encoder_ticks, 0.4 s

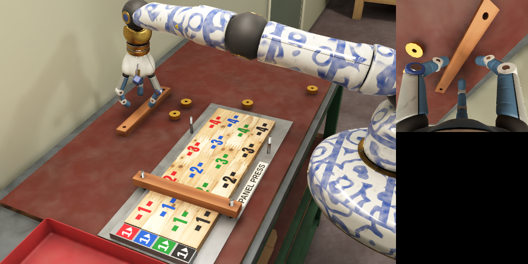R joints -11 77 -55 36 -125 -77 162, 734 -40 69, 10 0 -100, 100 0 10, 58, tips 0 -37 147, 32 19 147, -32 19 147. Torso joints 562. Base. Camera 89 854 722, 38 -72 -58, -90 -44 -3
1925,2919,1418,2453,631,1173,3891,58,0,-37,147,32,19,147,-32,19,147,562,0,0,2048

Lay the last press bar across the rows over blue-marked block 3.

1924,2928,1420,2456,635,1183,3888,59,0,-38,147,33,18,147,-32,19,147,562,0,0,2048
